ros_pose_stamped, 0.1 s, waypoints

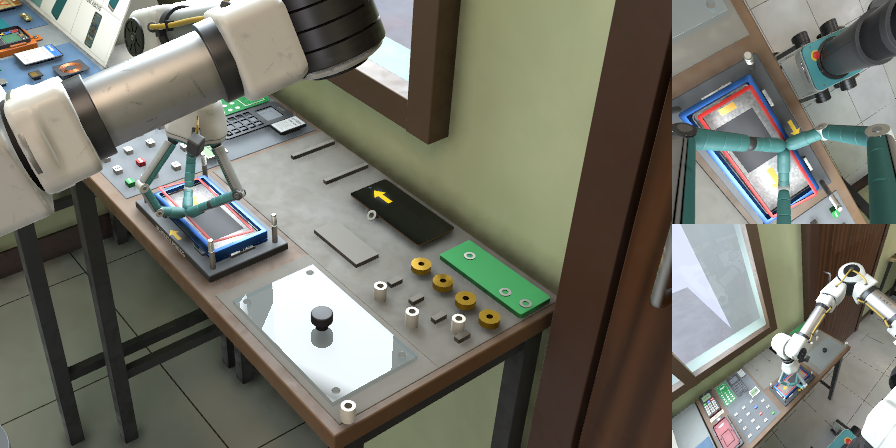R 393 71 17, -20 -1 -98, -57 81 10, 1, tips 0 -5 168, 8 5 168, -6 3 168. Base. Camera 42 -926 782, 42 69 -59, 86 -51 1
pose: {position: {x: 0.3931, y: 0.0714, z: 0.0167}, orientation: {x: 0.304, y: -0.947, z: -0.023, w: 0.096}}
gripper: {position: 0.0014}
thumb: {thumb_x: 0.0000, thumb_y: -0.0049, thumb_z: 0.1676}
index: {index_x: 0.0082, index_y: 0.0046, index_z: 0.1679}
middle: {middle_x: -0.0061, middle_y: 0.0033, middle_z: 0.1678}
base: {forward: 0.0000, left: 0.0000, turn_left: 0.000}

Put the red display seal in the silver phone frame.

pose: {position: {x: 0.3930, y: 0.0708, z: 0.0102}, orientation: {x: 0.304, y: -0.948, z: -0.023, w: 0.096}}
gripper: {position: 0.0002}
thumb: {thumb_x: 0.0000, thumb_y: -0.0034, thumb_z: 0.1670}
index: {index_x: 0.0052, index_y: 0.0031, index_z: 0.1666}
middle: {middle_x: -0.0036, middle_y: 0.0025, middle_z: 0.1663}
base: {forward: 0.0001, left: 0.0001, turn_left: 0.000}
